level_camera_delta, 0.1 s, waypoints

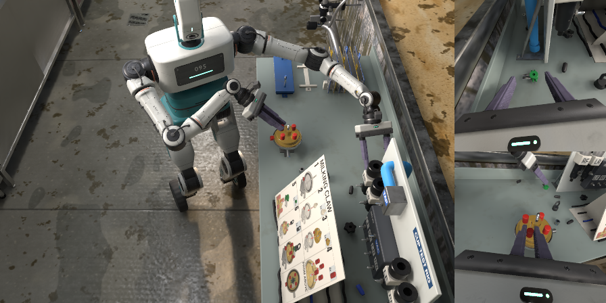R 162 1217 1080, 76 58 -29, -36 0 -93, 18. L 521 1264 897, 11 65 -75, -99 0 -14, 75. Base. Camera 1327, -4 79 62, 100 5 0

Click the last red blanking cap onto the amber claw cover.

R498522500502500505490 L501503499500501500500 B500500500
